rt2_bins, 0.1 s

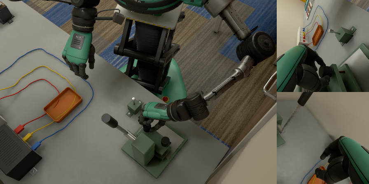R 488 -23 283, 0 0 -100, 100 0 0, 13, tips 15 27 124, 15 66 125, 6 43 75, -10 40 67, -21 39 60. L 531 187 107, 42 -21 -88, 31 95 -8, 10, tips 14 -29 123, 16 -65 125, 7 -44 72, -10 -40 64, -21 -39 57. Base. Camera 853 309 958, -45 -20 -87, -35 94 -4

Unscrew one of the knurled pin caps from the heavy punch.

0 128 128 128 128 128 128 221 128 128 128 128 128 128 128 128 128 128 128 128 128 128 128 128 127 128 128 129 161 255 128 128 128 128 129 128 128 128 127 128 128 127 128 128 128 128 128 128
